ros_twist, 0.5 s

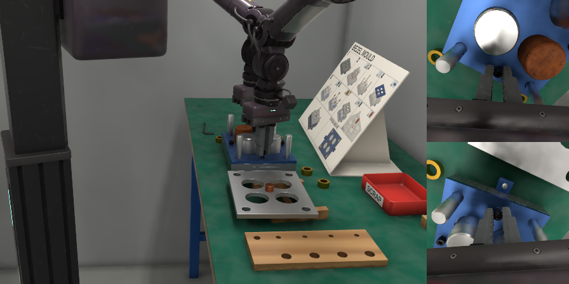R 405 -35 59, -1 0 -100, -99 -10 1, 12. L 462 115 59, 0 0 -100, -100 -10 0, 12. Base. Camera -191 -940 488, 42 83 -36, 90 -44 4

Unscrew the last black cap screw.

right_twist: {linear: {x: 0.001, y: 0.000, z: -0.007}, angular: {x: 0.00, y: 0.00, z: 0.00}}
right_gripper: {position: 0.027}
left_twist: {linear: {x: 0.000, y: -0.001, z: -0.008}, angular: {x: 0.00, y: 0.00, z: 0.00}}
left_gripper: {position: 0.027}
cmd_vel: {linear: {x: 0.000, y: 0.000}, angular: {z: 0.000}}
